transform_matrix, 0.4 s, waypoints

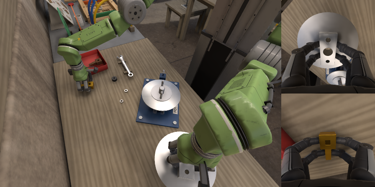R 582 -337 804, 0 1 -100, 52 86 0, 31, tips 19 -24 130, 18 23 130, -18 13 130, -18 -14 130. L 487 254 975, 0 0 -100, 68 -73 0, 35, tips 19 25 146, 18 -26 146, -18 -26 146, -18 25 146. Base. Camera 645 246 1416, -36 -48 -80, -80 60 0
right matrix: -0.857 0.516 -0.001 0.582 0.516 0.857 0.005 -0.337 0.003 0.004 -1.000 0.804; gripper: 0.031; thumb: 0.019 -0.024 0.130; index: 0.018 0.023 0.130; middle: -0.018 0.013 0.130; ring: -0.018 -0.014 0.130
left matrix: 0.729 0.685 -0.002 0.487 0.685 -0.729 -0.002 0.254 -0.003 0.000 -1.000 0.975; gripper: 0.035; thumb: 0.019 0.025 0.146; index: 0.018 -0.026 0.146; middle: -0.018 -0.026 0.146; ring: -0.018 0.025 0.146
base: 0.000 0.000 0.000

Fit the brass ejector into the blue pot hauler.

right matrix: -0.856 0.516 0.002 0.582 0.516 0.856 -0.004 -0.337 -0.004 -0.002 -1.000 0.822; gripper: 0.016; thumb: 0.019 -0.010 0.124; index: 0.018 0.003 0.119; middle: -0.018 -0.006 0.118; ring: -0.018 0.005 0.118
left matrix: 0.729 0.685 -0.001 0.487 0.685 -0.729 -0.002 0.254 -0.002 0.000 -1.000 0.977; gripper: 0.020; thumb: 0.019 -0.011 0.128; index: 0.017 0.026 0.111; middle: -0.017 0.027 0.110; ring: -0.017 -0.026 0.112
base: 0.000 0.000 0.001
